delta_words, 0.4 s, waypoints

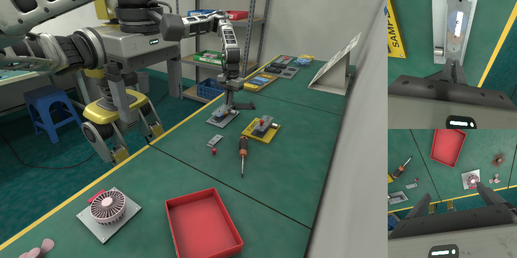R -79 171 343, 0 100 0, -61 0 -79, 110. L 153 430 847, 0 100 0, -73 0 68, 7. Base. Camera 485, -1 56 83, 100 1 0

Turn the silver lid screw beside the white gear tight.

R right 0 L right 0 cw 52 close 7
